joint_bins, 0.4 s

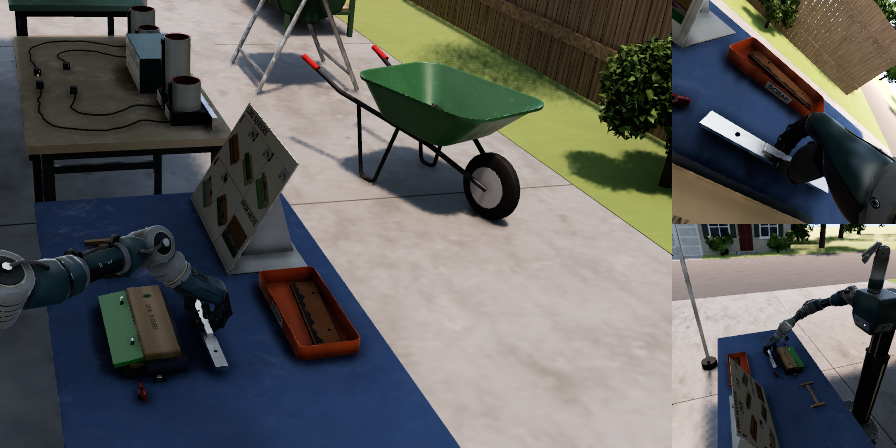R joints 44 52 -60 96 33 -55 50, 600 -232 43, 5 0 -100, 100 -2 5, 7, tips 15 35 124, 24 57 125, 7 58 125, -10 40 61, -21 40 55. Torso joints 781. Base. Camera 266 -1697 999, 34 84 -43, 94 -33 8

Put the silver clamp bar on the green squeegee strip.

101 156 134 196 74 120 181 0 128 128 128 128 128 128 128 128 128 128 128 126 127 128 126 128 128 128 128
